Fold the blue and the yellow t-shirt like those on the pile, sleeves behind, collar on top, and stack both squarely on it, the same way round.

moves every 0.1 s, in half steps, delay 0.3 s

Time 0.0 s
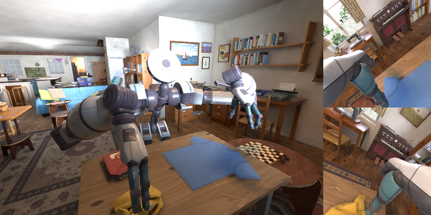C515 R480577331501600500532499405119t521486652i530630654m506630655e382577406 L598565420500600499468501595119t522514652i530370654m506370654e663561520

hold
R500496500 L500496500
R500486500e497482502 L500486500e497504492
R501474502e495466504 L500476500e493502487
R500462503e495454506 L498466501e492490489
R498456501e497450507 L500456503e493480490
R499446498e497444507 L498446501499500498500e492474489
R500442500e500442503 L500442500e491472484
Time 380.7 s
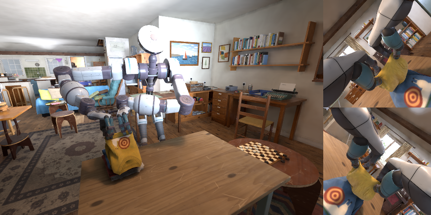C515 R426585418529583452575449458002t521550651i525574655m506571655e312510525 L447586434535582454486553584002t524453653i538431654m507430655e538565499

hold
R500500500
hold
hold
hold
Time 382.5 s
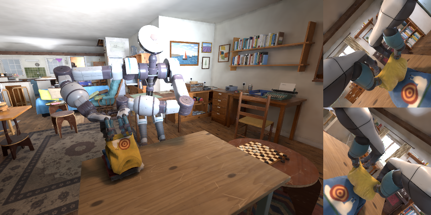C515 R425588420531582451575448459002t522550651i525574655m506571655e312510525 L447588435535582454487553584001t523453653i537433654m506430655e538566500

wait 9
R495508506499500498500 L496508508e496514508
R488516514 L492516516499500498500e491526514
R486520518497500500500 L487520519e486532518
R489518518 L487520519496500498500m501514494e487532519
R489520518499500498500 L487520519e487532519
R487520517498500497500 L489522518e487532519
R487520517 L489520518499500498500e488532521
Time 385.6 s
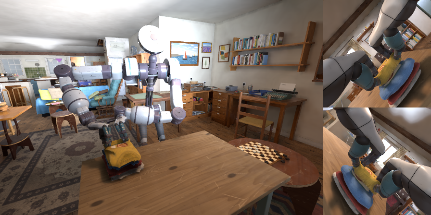C515 R416605433535576446572441463002t522551651i525574655m506571655e310509529 L437605448539576449490559580002t520453653i528431655m505432655e526593520

Lt505464484
hold
hold
Lm501513493
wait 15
Rt504527488i504475490 Lt505467485i500523490m502512494e500508507
R498500501t502515495i504482494m500493497 L500502503t503478492i500515494m501507496e496514515
Rt500499500i503494498m499499499 Lt501497499i500501499m501498499e496518518
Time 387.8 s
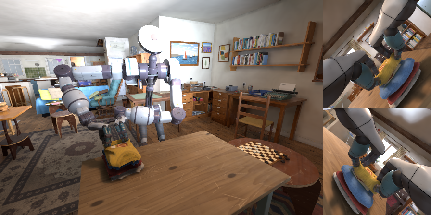C515 R416605433535576446572441463002t522551651i525574655m506571655e310509529 L438605448540576449490559580002t521453653i529431655m505432655e526593520

R498498504t498493502i500498500m499501500 L498498501t499501500i498499499e496516518
Rt498490501i500502499m500505499 L498500504t500504500i499496499m500496499
R498500501t498494501i500500499m500503500 L498500504t500502500i499499500m500499500
R498502504t499492500i500503499m500505500 L498500504t500504500i499496500m500496500
R498500504501500502500t500498500i500501500m500501500 L497498502m500497500
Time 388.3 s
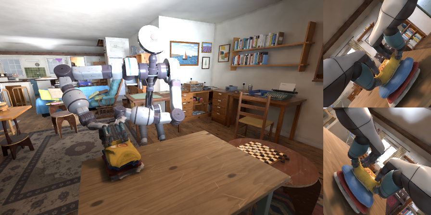C515 R416605434535576446572441463007t522545653i530574655m506572655e310508530 L437605449539576449490559580007t521455653i530428655m506428654e525596524

R498498504t500497500i500505500m500504500 L498498504501500502500t500507500i500494500m500494500
R498498504t501500500i500502500m500502500 L498498504t500501500i500499500m500499500
R498498504t500496500i500505500m500505500 L496498505t500503500i501497500m500497500
R498498504501500502500t500499500i500502500m500501500 L496498505t500501500i501499500m500499500
R496498505t500496500i500505500m500504500 L496498505t500504500i500495500m500495500
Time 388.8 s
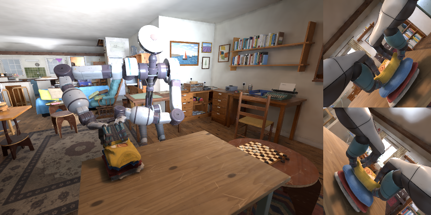C515 R415605435535577446572441463019t521538653i530577654m506577654e310507530 L437605450539577449489559580019t521462653i529422655m506423654e524597524

R496496505t500499500i500501500m500501500 L496498505501500502500t500501500i500499500m500499500
R493490510503500500500t500495500i500504500m500505500 L493490510504500502500t500503500i500497500m500496500
R487482517504500502500t500498500i500501500m500501500 L489482515504500502500t500501500i500499500m500499500
R485476521504500502500t500495500i500504500m500504500 L485476521504500502500t500504500i500496500m500496500
R488474521504500502500i500503500m500503500 L488476521504500502500t500505500i500495500m500495500
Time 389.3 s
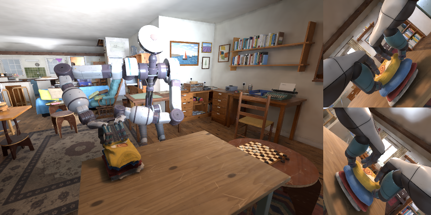C515 R414604436534577446572442463027t521534653i530582654m506582654e309506531 L436604451538577450489558581025t521465653i530419655m506419654e523597525

R491466511505500504500 L491466511505500504500e489492491
R498458501508500504500 L498458501506500505500e492488486
R502454496509500506500 L502452496508500504500e492488486
R503454498509500506500 L502454496508500504500e489488488
R503452498506500505500 L502452499509500506500e489486488
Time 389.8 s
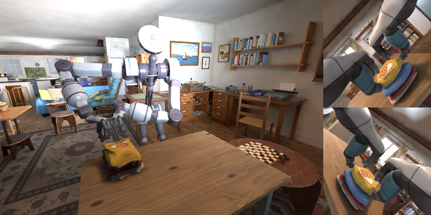C515 R411595440531581450574446459036t521529653i530586654m506586654e307498539 L433596456536581453487554583036t521470653i530414655m506413654e520596523

R502456499506500505500 L502454499506500505500
R500472497 L500472497504500502500
R500490497
hold
L500500500
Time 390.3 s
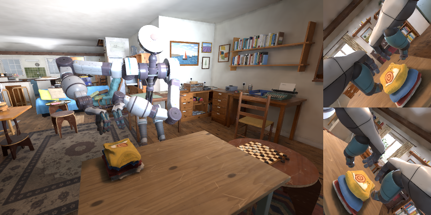C515 R411585440527585455577453456037t521529653i530586654m506587654e307493543 L433585455532585458485548587037t521470653i530414655m506413654e517593521

R497498500t500499500i500502500m500502500 L503498500500500503500t501501500
R489490495499502498500t500497500i500504500m500503500e503482500 L517494500499508506500t501504500i500497500m500497500e539492489
R481482487498504497500t500499500i500501500m500501500e504472502 L533490498501518509500t500501500i500499500m500499500e575482478
R477478482495506496500t500496500i500504500m500504500e506466501 L542486497503522510500t500503500i500496500m500497500e593474475
R476478480495506496500t500498500i500501500m500501500e506468501 L544484495504522512500t500501500i500499500m500499500e593474482
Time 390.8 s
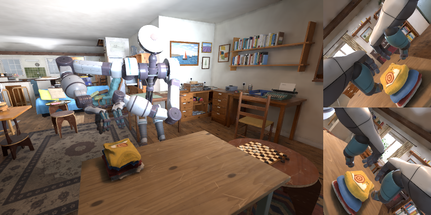C515 R410583439528585455576452456039t521529653i530588654m506588654e307491543 L434584455530586458486547587038t521471653i530413655m506413654e520593520

R473478483495506496500t501495500i500505500m500505500e504474505 L542484497502520513500t500504500i500496500m500496500e589482497
R471478484495506496500t501498500i500501500m500501500 L540486498502520513500t500501500i500499500m500499500e583496512
R473476483495506496500t500496500i500504500m500504500 L539486499502522513500t500504500i500496500m500496500e580502521
R473476483495506496500t500499500i500501500m500501500 L539486496504522512500t500501500i500499500m500499500e579502524
R473476483494506499500t500495500i500504500m500504500 L541486495502522513500t500504500i500496500m500496500e578498525
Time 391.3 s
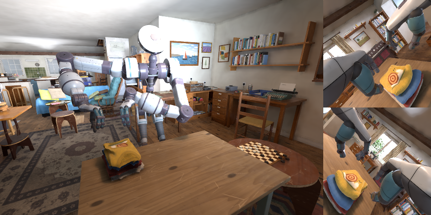C515 R404577434528582450572448454048t521524653i530592654m506592654e308483544 L444581454512589455499545589046t521475653i530409655m506409654e544588517

R475480483494506499500t500499500i500501500m500501500 L539488496501522512500t500501500i500499500m500499500e579496527
R478482484496506501500t500495500i500504500m500504500 L529496496503522508500t500504500i500496500m500496500e568492522
R477484485495508504500t500499500i500501500m500501500 L516504495502524503500t500501500i500499500m500499500e557488518
R478486486494508505500t500495500i500504500m500504500 L510510493501524502500t500504500i500496500m500496500e552486514
R478486486494508505500t500499500i500501500m500501500 L508508494500524500500t500501500i500499500m500499500e549482514
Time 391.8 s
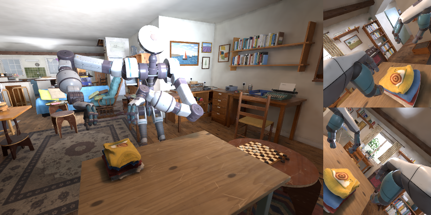C515 R397571430527579445569444453054t521521653i530596654m506596654e308480547 L453577453494590457513544589052t521478653i530405655m506405655e564587524

R479486485494508505500t500496500i500504500m500504500 L508506494502524499500t500505500i500496500m500497500e548480512
R481484487494508505500t500499500i500501500m500501500 L511508495503524500500t500501500i500499500m500499500e548478512
R481488487496506505500t500496500i500504500m500504500 L511510495503524500500t500505500i500496500m500496500e550478511
R479486485495506506500t500499500i500501500m500501500 L510510493501524502500t500501500i500499500m500499500e547476508
R479486485494508505500t500496500i500504500m500504500 L511510492501524502500t500504500i500496500m500496500e545472507
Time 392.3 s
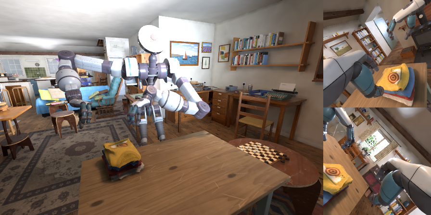C515 R391567426519577439567444451063t521516653i530600654m505600654e308480550 L455580452486591460533542584060t521482653i530401655m506401655e577582527

R479484485494508505500t500499500i500501500m500501500 L510510493502526499500t501501500i500499500m500499500e544470505
R479484485494508505500t500496500i500504500m500504500 L510508493502526499500t501505500i500496500m500496500e540466503
R478486486495508506500t500499500i500501500m500501500 L510510493503524500500t500501500i500499500m500499500e538464502
R479488488495508506500t500496500i500504500m500504500 L510510493503524500500t500504500i500496500m500496500
R481486487495508504500t500493500i500506500m500506500 L510508493503524500500t500506500i500494500m500494500
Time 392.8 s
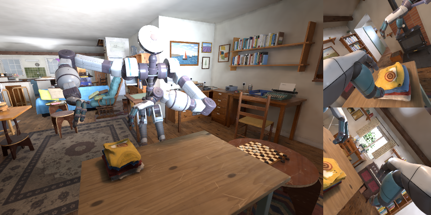C515 R385563421512574434566445449069t521513653i530603654m505603654e308478551 L457582451478591465552541575067t521485653i530398655m506398655e588574528

R489492491497504502500t501490500i500510500m500510500 Lt500510500i500491500m500490500
Rt501489500i500511500m500511500 L503502498501506502500t500512500i500489500m500489500
Rt500488500i500511500m500511500 L498502501t500510500i500491500m500491500
Rt500489500i500510500m500510500 L500500500500500500500
hold
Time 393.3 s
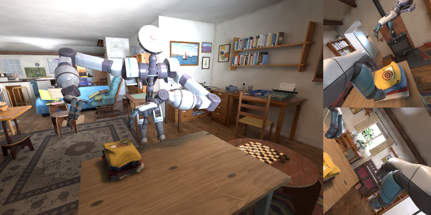C515 R381561419506573432566446448087t521505653i530612654m505612655e309475551 L459583450473591470562540567084t521494654i530390655m506389655e594567528

L500500500
Li500499500
Lt521489502i500489497m500495500
Lt557457494i502471489m500482499
Lt571424473i505458480m500457493
Lt548402450i506456472m501445482
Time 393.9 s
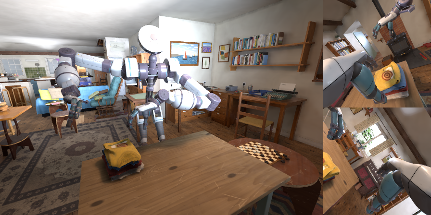C515 R381561419506573431566445448111t521492653i530624654m505623655e309475551 L459583450472591470562541567099t522502654i530382655m506382655e595567528

Lt501408444i505470477m501454477
Li503483485m501476483
Li501492492m500488489
Lt486491497m500493493
L496504498t493496498m500494494
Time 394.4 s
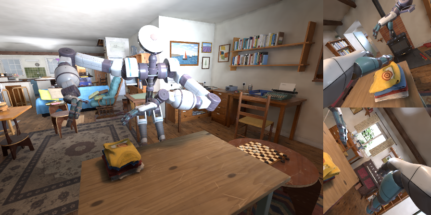C515 R381561419506573431566445448111t521492653i530624654m505623655e309475551 L459583450472591470562541567044t592389601i537328625m506321636e595567528

L484522492498504501500t498499499
L469542485497510502500t500500499
L463554483498512504500t499499499
L463554480498510504500t497498500
L464554481496510505500
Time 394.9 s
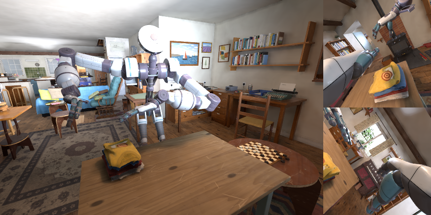C515 R381561419506573431566445448111t521492653i530624654m505623655e309475551 L457587449471591470564541565036t575373592i537323619m506311626e592569527

L464552481496512505500
L463552483496512505500e477506485
L463552483495510504500e474504482
L464554481497510502500e473504483
L464552481498510504500e471502481
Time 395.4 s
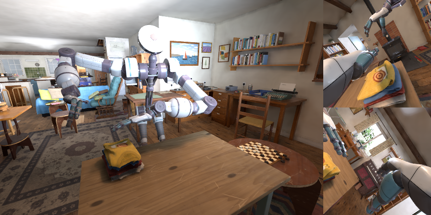C515 R381561419506573431566445448111t521492653i530624654m505623655e309475551 L446601444465589471569545557035t573372592i537322619m506311626e585573525

L479546488498506504500e480506492
L493540497e491512504
L501536502e494516509
L501536502500500500500e494516509
L500524500e495510506
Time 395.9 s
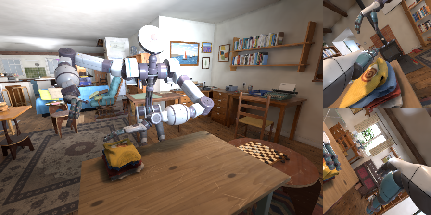C515 R381561419506573431566445448111t521492653i530624654m505623655e309475551 L438614440461588472572548550035t573372592i537322619m506311626e579574522

Le498504501
L500500500
hold
hold
hold
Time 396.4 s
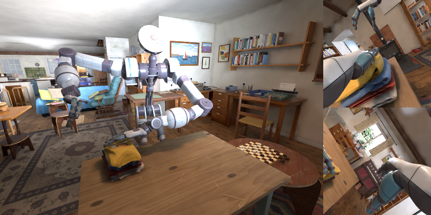C515 R381561419506573431566445448111t521492653i530624654m505623655e309476551 L438620440460587472572549550035t573372592i537322619m506311626e579577523

L500512503
L498524504
L498530504
L497528502
L496526505
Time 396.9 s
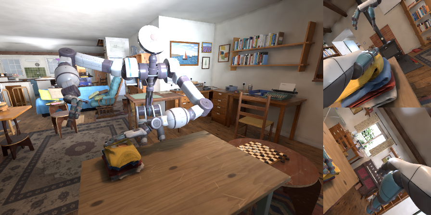C515 R381561419506573431566445448111t521492653i530624654m505623655e309476551 L438622440460587472572548550035t573372592i537322619m506311626e578578523

L495522506
L496520505
L496520505
L496520505
L496520505
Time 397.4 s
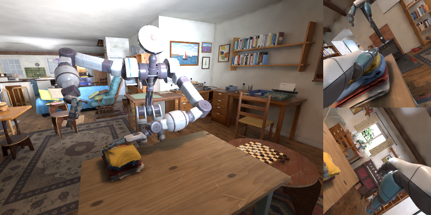C515 R381561419506573431566445448111t521492653i530624654m505623655e309476551 L437628441460587472572549550035t573372592i537322619m506311626e576581525

L498518504
L498516501i501501500
L498516501
L498516501i501501501
L500518500t500500499
